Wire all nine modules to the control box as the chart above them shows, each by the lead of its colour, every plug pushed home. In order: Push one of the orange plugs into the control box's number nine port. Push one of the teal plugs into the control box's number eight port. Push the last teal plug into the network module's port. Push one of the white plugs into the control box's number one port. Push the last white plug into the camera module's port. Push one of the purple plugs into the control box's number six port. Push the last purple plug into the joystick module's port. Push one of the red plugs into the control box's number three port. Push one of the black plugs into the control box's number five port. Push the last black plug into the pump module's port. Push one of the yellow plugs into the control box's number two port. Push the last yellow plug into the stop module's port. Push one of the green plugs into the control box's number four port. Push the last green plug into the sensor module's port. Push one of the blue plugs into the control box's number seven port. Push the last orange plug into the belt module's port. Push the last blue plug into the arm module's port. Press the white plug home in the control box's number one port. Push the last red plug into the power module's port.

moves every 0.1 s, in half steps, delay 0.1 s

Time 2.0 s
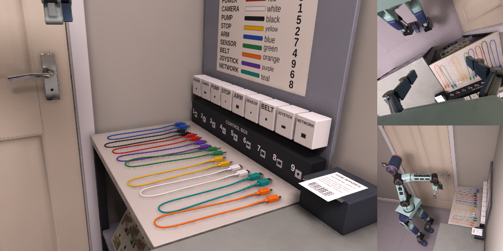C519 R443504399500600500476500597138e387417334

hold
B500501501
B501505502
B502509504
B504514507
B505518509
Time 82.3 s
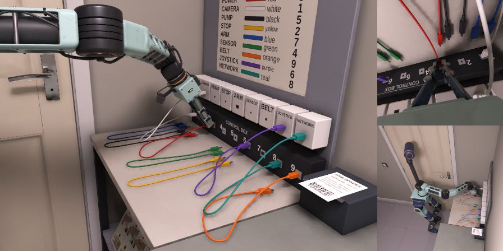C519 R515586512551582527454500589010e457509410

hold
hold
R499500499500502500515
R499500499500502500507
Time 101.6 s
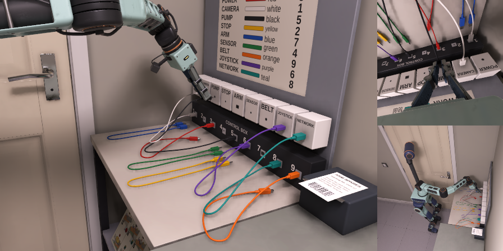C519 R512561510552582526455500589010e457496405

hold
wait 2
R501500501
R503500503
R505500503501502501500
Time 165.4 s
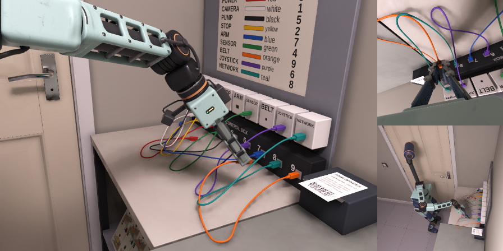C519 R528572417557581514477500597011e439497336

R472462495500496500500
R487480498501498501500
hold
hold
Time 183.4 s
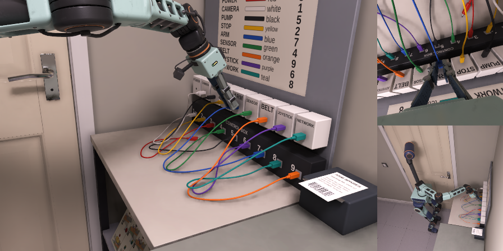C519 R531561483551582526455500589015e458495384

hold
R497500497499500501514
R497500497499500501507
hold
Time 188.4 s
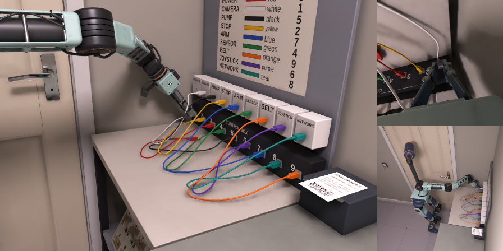C519 R499586542556578529455500589016e447510437

hold
hold
R504498502497502505500
R507496502494500511500
R512498505497500508500
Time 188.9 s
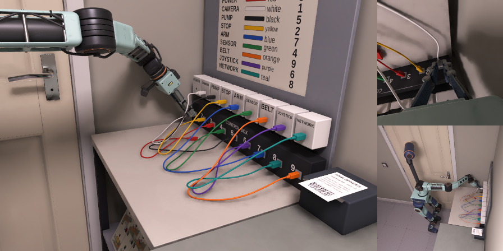C519 R499585542554579528455500589015e447510438

R517500507
hold
R515500505
hold
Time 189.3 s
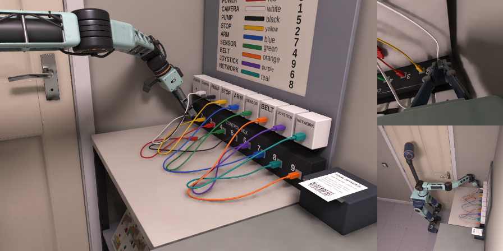C519 R500585542550583526455500589015e445511440

hold
R507500502
R499502499
R497500497
hold
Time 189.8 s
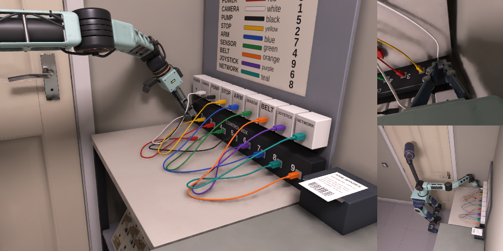C519 R500585542551582526455499589015e446510439

hold
R497500497499500501514
R497500497499500501506
hold
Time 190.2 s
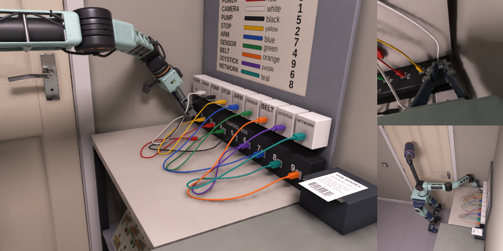C519 R500585542551582526455499589019e446510439

hold
hold
hold
R493490498
R486476493499500499478
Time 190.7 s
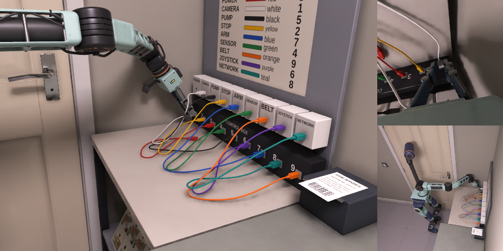C519 R500585542551582526455499589022e446510439

R478452487e511472477
R471430480e516462470
R469416477
R471410473500502500500
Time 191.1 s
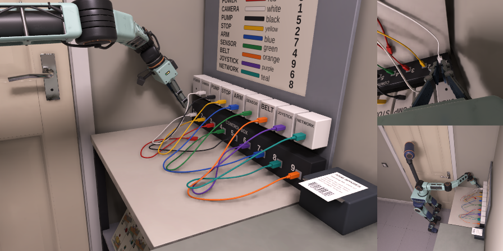C519 R495575539551582526455500589002e449504434

R480416462500504500500
R490428450499506501500e511454455
R507448432499510501500e515466441
R522470419499512501500e517474434
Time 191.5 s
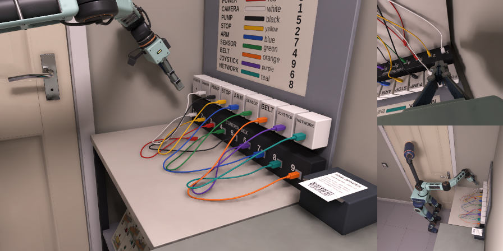C519 R490557531553581525457500590000e451491425

R532494418499514501500e516488440
R534522430499514501500e514506453
R528550454500510500500
R520568477500506500500
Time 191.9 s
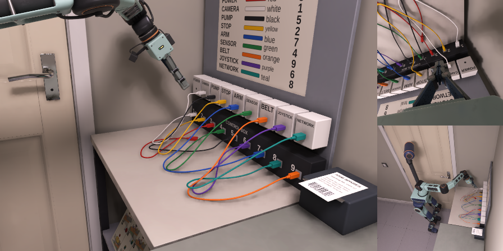C519 R496555514554582520465500594000e455489412

R513578491
R509582495e505542503
R507580493e505546503
R506572495e504540502
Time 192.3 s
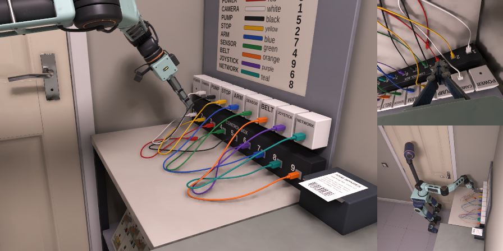C519 R499572511555582518468500595000e456496412

R503564495500502500500e503538503
R500556494500504500500
R498544491500512500500
R498524489500522500500
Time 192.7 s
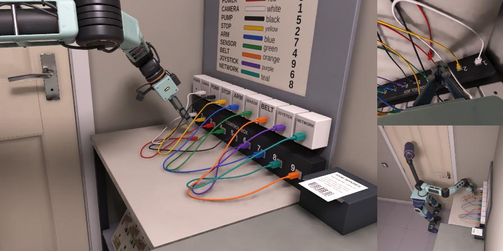C519 R500586509555582517470500595000e457504413

R495510486500528500500
R495504483500532500500
R495502483500534500500
R495502483500532500518e493514525
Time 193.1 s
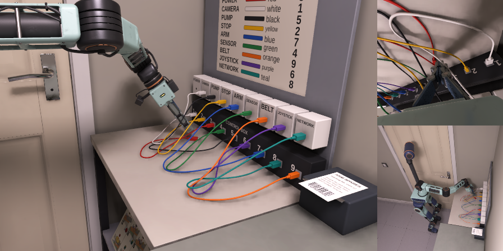C519 R500590506557582507489500599000e455506418

R495502488500524500500
R499500493500514500500
R499500496500508500500
R499500499500504500500
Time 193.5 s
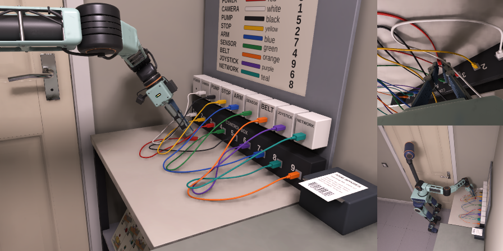C519 R499590504558582496507500600017e454508422

hold
R500500500
hold
hold
R499498511501502513482
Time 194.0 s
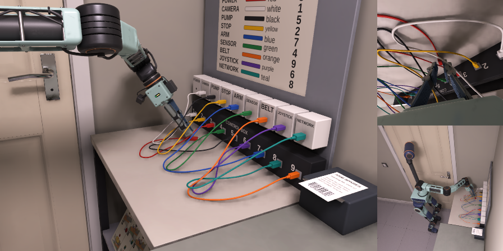C519 R499590504558582495509500600018e454508422

R500498524501502523500
R501502531502502530500
R500506527502500530500
R500508506502500520500
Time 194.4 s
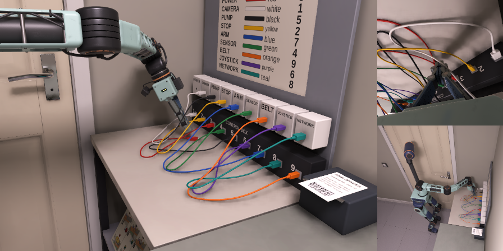C519 R499590508542591495511500599000e453509426

R497508484502500509500
R499506472
R499502472500500500518
R498500483e507504483
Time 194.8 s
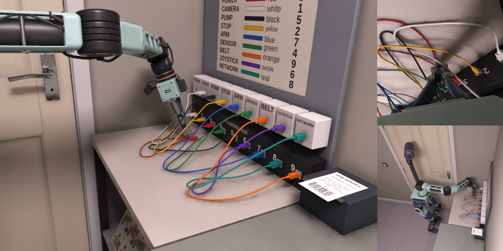C519 R498592505536593496511500599000e453510424

hold
hold
hold
R500500500
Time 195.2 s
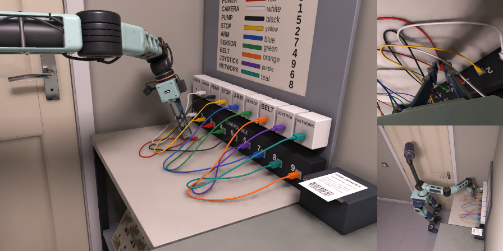C519 R498592504536593496511500599018e454511422

R500502500500500497500
R497502500499500487500
R496502501499500474500
R494506500496500469500
R494508500495500470500
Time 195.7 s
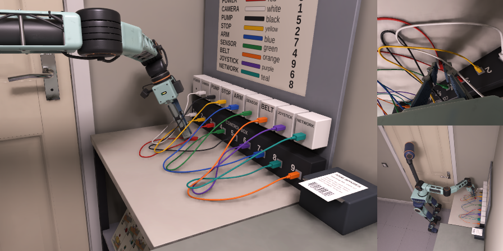C519 R498592504545589495511500599018e454510422

R497504500497500481500
hold
R500500500
hold
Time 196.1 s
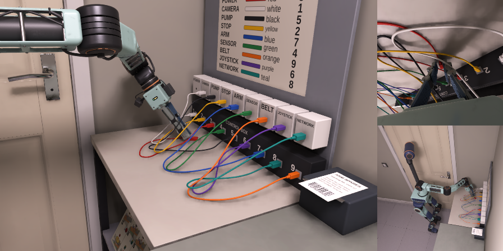C519 R497593504558581494511500599018e453509424

hold
hold
R501502501501500501500
R503504500501500501482
R503504500
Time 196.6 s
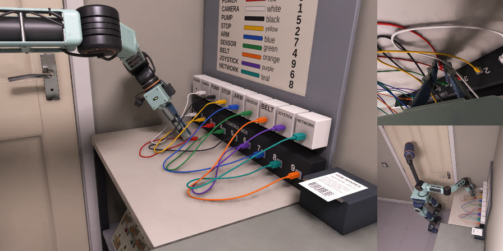C519 R497593504557582494511500599018e453509424

hold
hold
hold
hold
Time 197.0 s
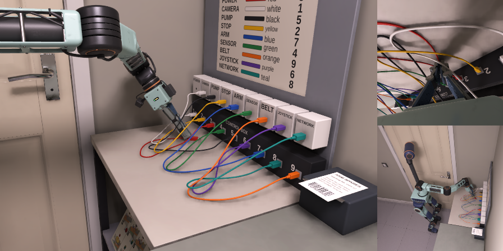C519 R497594504557582494511500599002e453509424

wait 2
R498500504499496501500
R495498510499490501500
R492498515500480503500
R492500518501472501500e510500475
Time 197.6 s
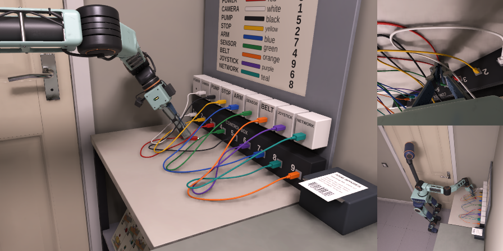C519 R497593505557582496507501600002e453509424

R492500521500466500500e512498471
R492500521500464500500e510496472
R490498516501474501500
R494500508501484501500
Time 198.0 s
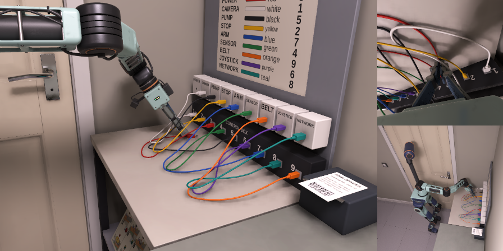C519 R495593509556582509483501599002e455508419

R497500505500490500500
R500502503500494500500
hold
R500500500
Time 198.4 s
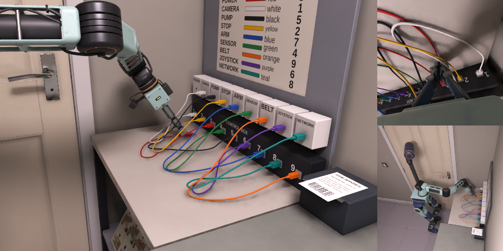C519 R494593511555582514474500597002e456508417

hold
hold
R500500500500500500514
R500500500500500500512
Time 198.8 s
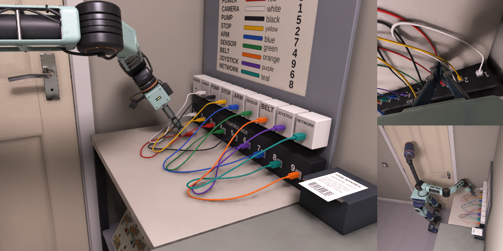C519 R494593511555583514474500597002e456508417

hold
hold
hold
hold
R507502502501504499500
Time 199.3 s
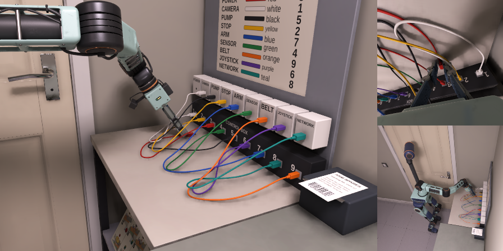C519 R494593511555583514474500597018e456508417

R512502505501506499500
R515502505
R515500505
R508500503
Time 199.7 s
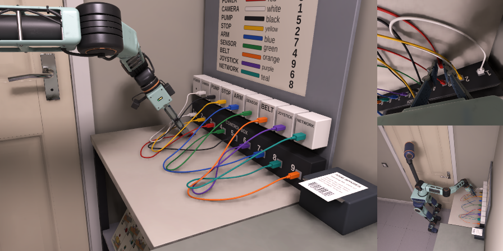C519 R496594511555582513477500597018e455508418

hold
hold
R500500500499500499482
hold
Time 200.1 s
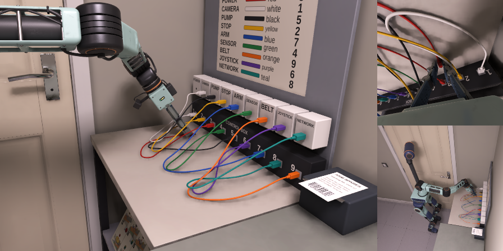C519 R497594512555582513477500597018e455508419

hold
hold
hold
hold
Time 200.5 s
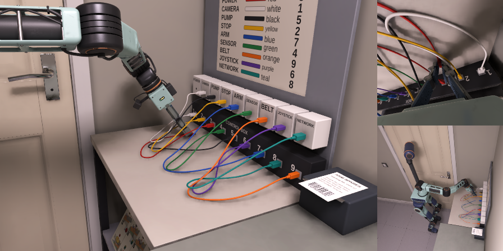C519 R497594512556582513477500597011e455508419

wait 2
R503494500
R506486500501496499500
R510476499501486499500
R514468498500478500500e514486464
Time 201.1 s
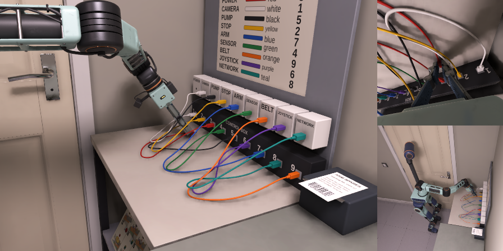C519 R498592512556582515474500597010e455507418

R516458500501476501500
R514448501501478501500
R508436501500484500500
R503424500500490500500e500458482
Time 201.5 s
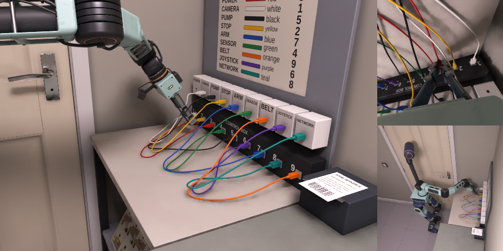C519 R501582512552582524459500591010e457502411

R500416503e497460487
R497416503500498500500e495458494
R494418505e493458498
R493424507e493464501
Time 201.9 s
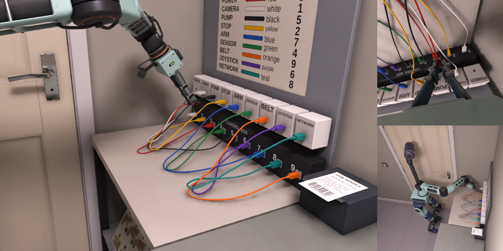C519 R501564512552582526455500589010e457493407

R494444505
R496462504
R499482501
R499492501
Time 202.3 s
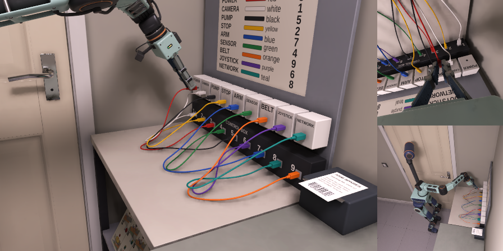C519 R500552513552582526455500589010e455487407

hold
hold
hold
R493502514
R484504533
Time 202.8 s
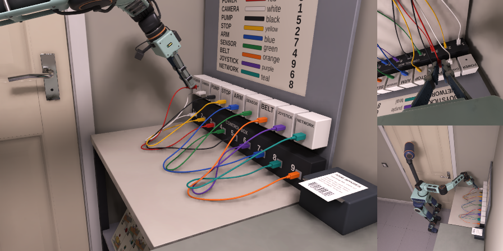C519 R499552513552582526455500589010e455486407

R472506556497500500500e488510556
R469510573e483516574
R475518578e480522577
R487526573
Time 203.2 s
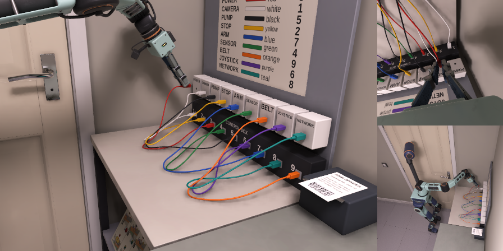C519 R493554527551582525455501589010e453488419

R506528561501498499500
R518526551
R521518530
R518508514
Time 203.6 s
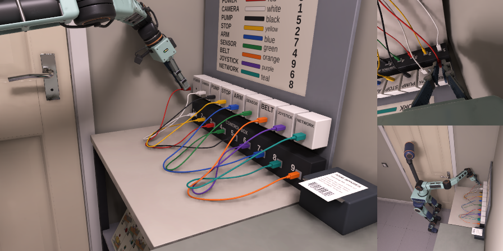C519 R495560539551582525455501589010e448494433

R510500505
R505500503
hold
hold
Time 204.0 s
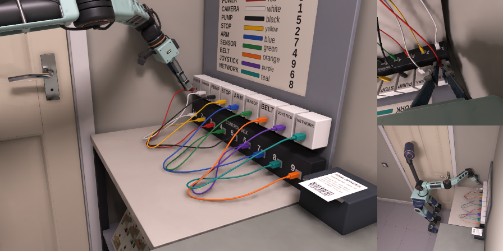C519 R497560541551582526455500589010e447495436

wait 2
R503500500
R505500503
R510500505
R514500507
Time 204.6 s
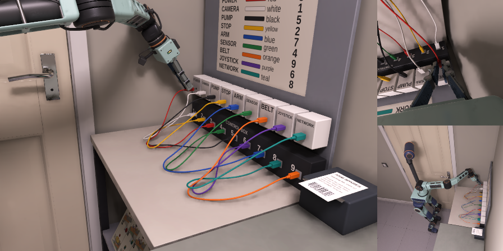C519 R497560541551582526455500589010e447495436

R515500508503500500500
R518500508
R519500510
R522500510
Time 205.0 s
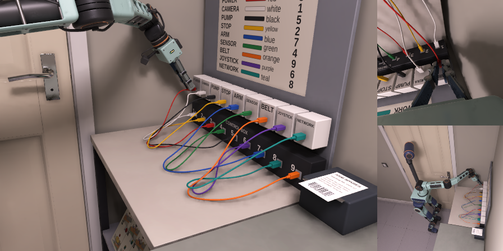C519 R499560542550582526455500589010e446496438

R516502510
R514502507502500496500
R505502503e505504493
R500502500e508504488
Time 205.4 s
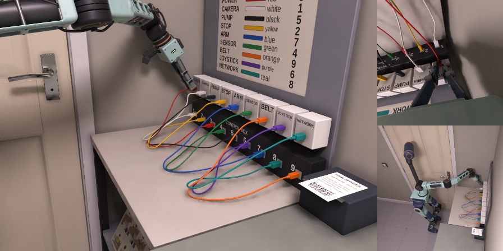C519 R500560542550583525455500589010e445497439

R499502499
hold
hold
hold
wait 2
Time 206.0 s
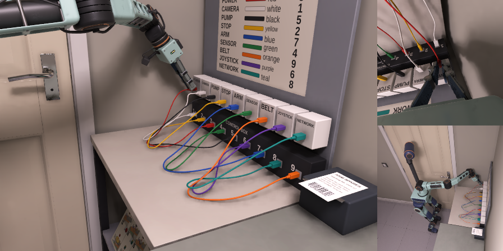C519 R500560542551582526455500589010e446497437

hold
hold
R496502498
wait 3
R496502498499500501515
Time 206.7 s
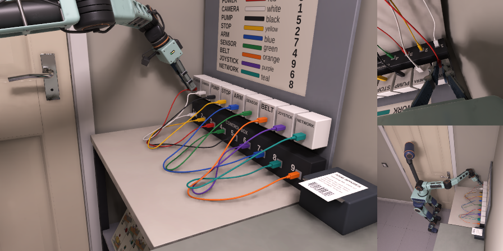C519 R500560542552581527455500589010e446497437

R496502498499500501507
hold
R500498500
hold
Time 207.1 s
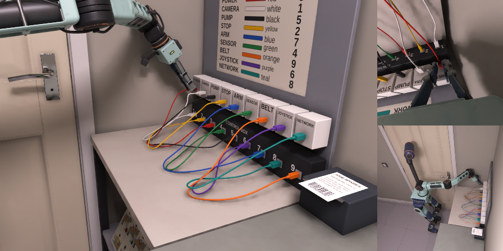C519 R499561542552582526455500589018e446497437

hold
R499498499
R493490495
R485476492500500500540
R471460483500500500540
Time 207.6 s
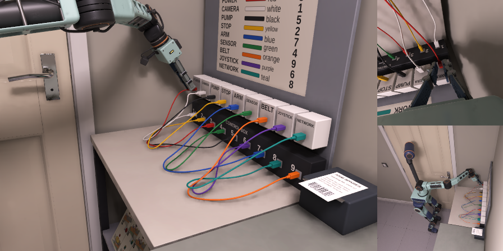C519 R499560541551582526455500589018e446496436

R458450470500500500540
R448446453500500500534e516456446
R441448443e516458440
R439450440e511452440
